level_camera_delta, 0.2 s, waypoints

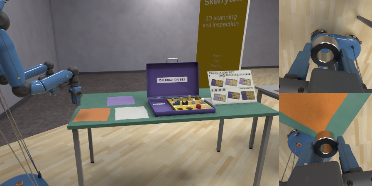R -445 458 1297, 0 100 1, 71 0 -70, 44. L -727 457 1575, 0 100 0, 71 0 -71, 51. Base. Camera 594, 0 29 96, 100 1 0

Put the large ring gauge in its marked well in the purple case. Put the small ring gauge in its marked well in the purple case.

R501500500500500500490 L501499500500500500490 B501444549
